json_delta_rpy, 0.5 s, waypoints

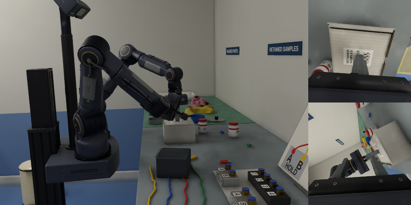R 450 -160 194, 55 82 -17, -37 5 -93, 60. L 475 -8 105, 4 0 -100, -99 14 -4, 0. Base. Camera 142 -1490 429, 14 98 -15, 99 -15 -4

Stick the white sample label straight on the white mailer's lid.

{"right": {"position": {"x": 0.3, "y": -0.1, "z": -0.2}, "rotation": {"roll": 0.0, "pitch": 0.0, "yaw": -0.1}}, "left": {"position": {"x": -23.9, "y": 3.5, "z": 1.2}, "rotation": {"roll": 0.1, "pitch": 0.2, "yaw": 0.0}, "grip": 0.01}}
